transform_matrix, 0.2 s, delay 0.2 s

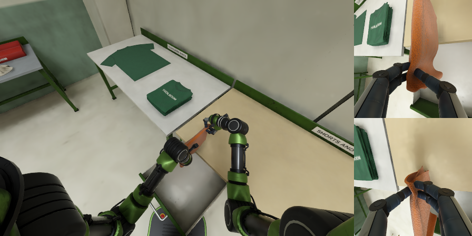R 594 -147 1006, 28 24 -93, -65 -66 -37, 4, tips 0 -10 142, 12 10 145, -12 13 145. L 439 1 1005, 62 10 -78, -59 -60 -54, 4, tips 0 10 143, 12 -11 147, -12 -11 146. Base. Head 4 53. Camera 112 -1 1727, 60 5 -80, 8 -100 0
right matrix: 0.702 -0.652 0.285 0.594 -0.711 -0.660 0.243 -0.147 0.029 -0.373 -0.927 1.006; gripper: 0.004; thumb: 0.000 -0.010 0.142; index: 0.012 0.010 0.145; middle: -0.012 0.013 0.145
left matrix: 0.521 -0.588 0.618 0.439 -0.793 -0.602 0.096 0.001 0.316 -0.540 -0.780 1.005; gripper: 0.004; thumb: 0.000 0.010 0.143; index: 0.012 -0.011 0.147; middle: -0.012 -0.011 0.146
base: 0.000 0.000 0.000
head: 0.077 0.921

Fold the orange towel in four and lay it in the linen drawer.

right matrix: 0.702 -0.652 0.287 0.593 -0.712 -0.660 0.241 -0.145 0.032 -0.374 -0.927 1.007; gripper: 0.000; thumb: 0.000 0.009 0.133; index: 0.012 -0.007 0.137; middle: -0.012 -0.004 0.138
left matrix: 0.519 -0.588 0.620 0.438 -0.793 -0.602 0.093 0.004 0.319 -0.540 -0.779 1.006; gripper: 0.000; thumb: 0.000 -0.012 0.132; index: 0.012 0.009 0.137; middle: -0.012 0.008 0.137
base: -0.053 0.091 0.002
